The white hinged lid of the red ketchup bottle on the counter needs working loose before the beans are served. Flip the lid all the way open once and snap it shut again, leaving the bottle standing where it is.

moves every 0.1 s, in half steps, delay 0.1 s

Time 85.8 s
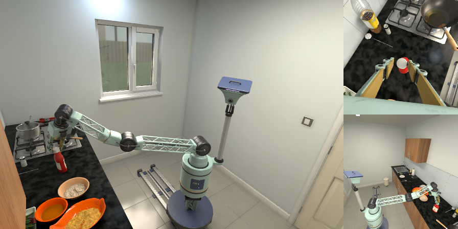C523 R304700532461591515559513579048e431688550

hold
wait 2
R500502500
R500504500501500498500
R503506505502500499500
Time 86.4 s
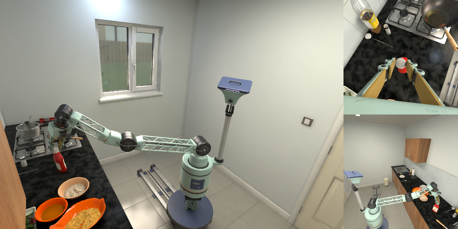C523 R304700532461591515559513579042e431688550

R508504508503500497500
R508506510505500497500
R509506513506500493500
R509506511508500494500
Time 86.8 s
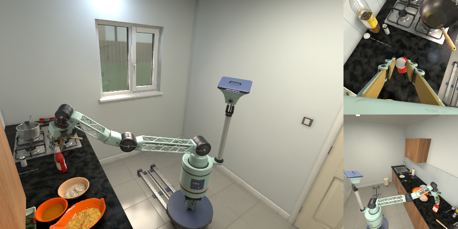C523 R306699534463591517560510580042e431689550

R506506510507500496500
R505504505512500495500
R503504503513500497500
R499504498514500502500
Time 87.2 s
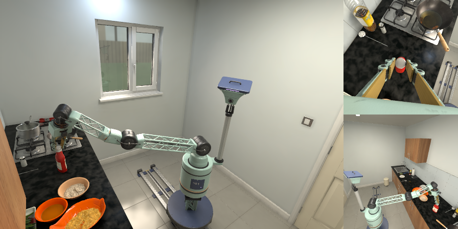C523 R307699536466591522560503580042e432683549

R499502498514500502500
R502502499511500499500
hold
hold
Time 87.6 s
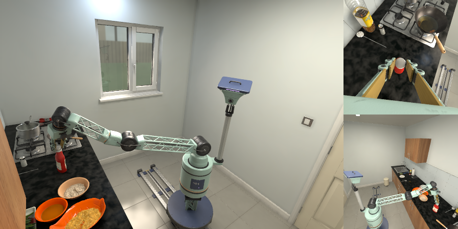C523 R307699535463589528559499581042e433684545

hold
R500504500
R498504499500500500514
hold
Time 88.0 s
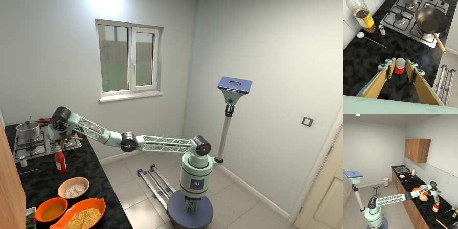C523 R307699535463589528559499581042e433686545

hold
hold
R500498500
R495498496491500502500
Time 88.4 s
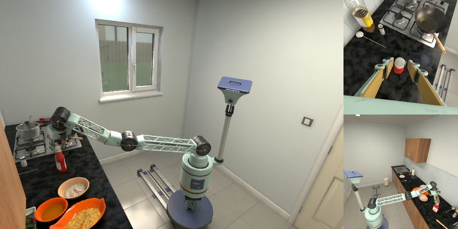C523 R307699535464589529559498580056e433684545

R491494493483500502500
R493494496485500502500
R496496499492500500500
hold
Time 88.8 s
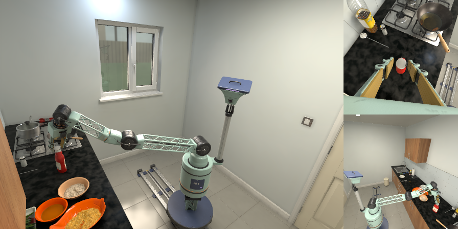C523 R306698534463591522560505580056e433683548

hold
R497494495494500500500
R493494494489500501500
R495482496481498501500
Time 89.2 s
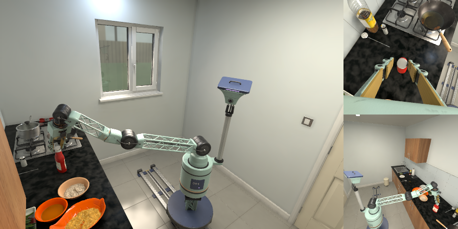C523 R305698534464591519560507580056e433682549

R493476494473496501500
R489474495468496502500
R488470491466496501500
R486470482468496502500
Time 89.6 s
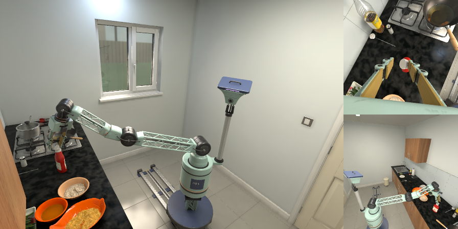C523 R304693532462593503558521578056e431680555

R485470479470494504500
R484478475472494505500
R479496478476496504500
R479504478482496503500
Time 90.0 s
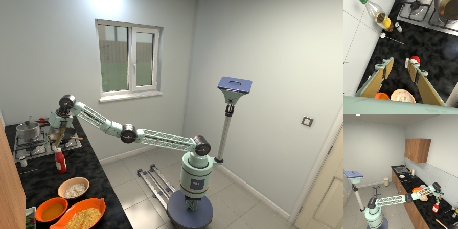C523 R301689528461591486556535575056e430678562

R484508477488498505500
R486514482
R488518484
R492512490501500502500
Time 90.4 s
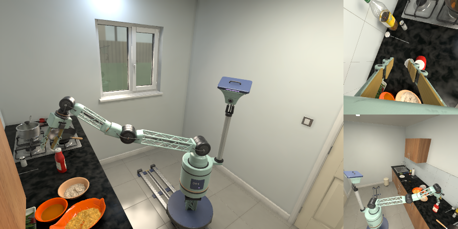C523 R298691524459589478554542572056e429680564

R496506493
R497506495503502503500
R500502500
R506490508504502499500
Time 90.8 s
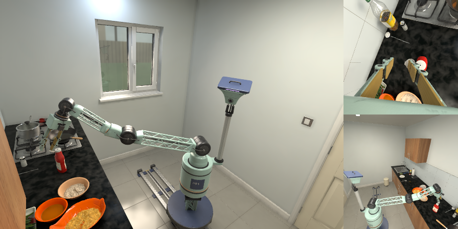C523 R297692523458589480554542573056e429681562

R513482520505500497539
R523482529512500495500
R525502536518502495500
R525518532521502491500
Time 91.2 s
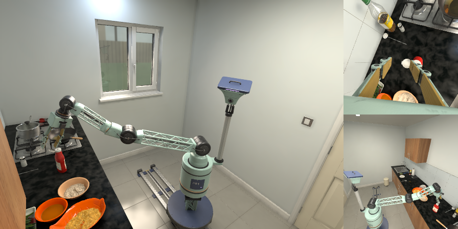C523 R300690527460590485555537575078e429679562

R521520529521504493500
R514516516514502494500
hold
hold
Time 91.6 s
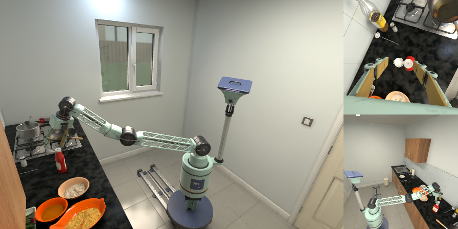C523 R304693531463593495557527577095e429682559

hold
R501522504505500497500
R502540507510500494500
R503546505510502494500
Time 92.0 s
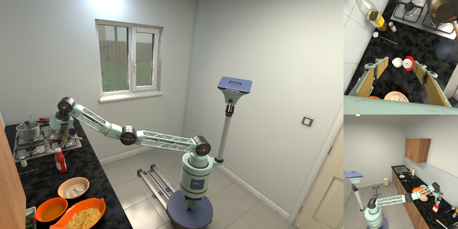C523 R304695532464593497558524578095e430680559

R503534503507502496500
R505516505505500497500
R504504507
R506488510502500499500
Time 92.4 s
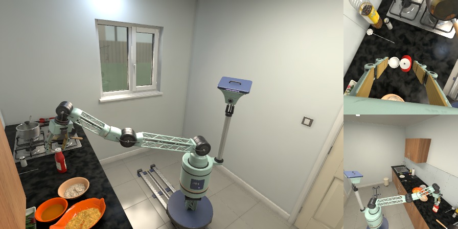C523 R305701533467594502559519579095e430684557

R508480510504500499500
R512474516
R517472521501500498500
R519478530498500493500
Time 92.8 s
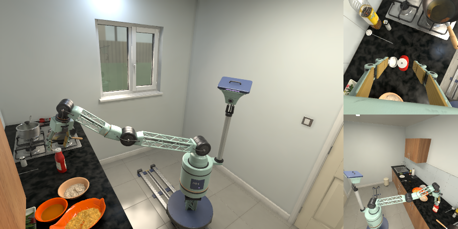C523 R307697536467594504559517579095e430681558

R523484531496500491500
R516490523498500493500
R506498510
hold
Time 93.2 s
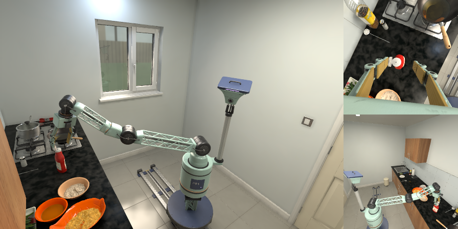C523 R310694541471596502559517579095e429680562

R502498501501500498460
R502500501501500498460
R500500500500500500460
R500500500500500500460
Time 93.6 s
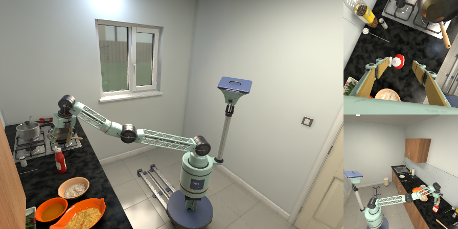C523 R310694541472596502559515579085e430677562

R498502499500500500472
R500500500
hold
hold
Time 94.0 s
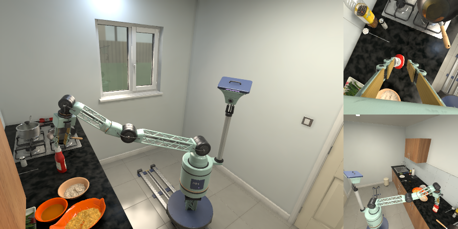C523 R310693541472596502559516579050e430677562

R500502500
R507506506505500497500
R510510509511500497460
R505502504515500500460
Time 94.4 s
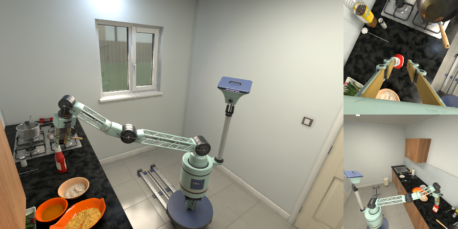C523 R311694541473596503559514579050e430678562

R497490495513502506460
R491486487512502509500
R484492481509500511460
R481504480508500508472
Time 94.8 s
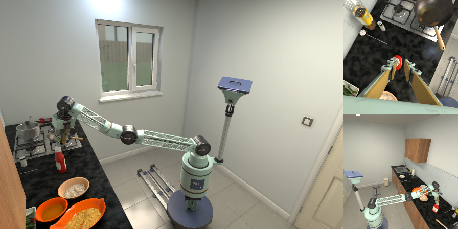C523 R310693540470595512559509580020e431677557

R483502487506502508500
R488504491
R489514493501500504500
R493516496
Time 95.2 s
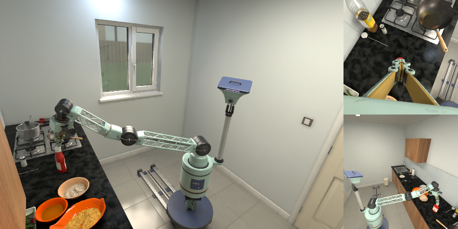C523 R307694538467593515560508580000e432677553

R496516499498500499500
R500518500499500498500
R500518500
R499522498
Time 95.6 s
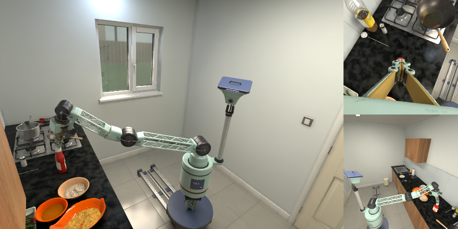C523 R307696538466593515560509580000e432680553

R498524499
R496528499
R498530499
R498530499
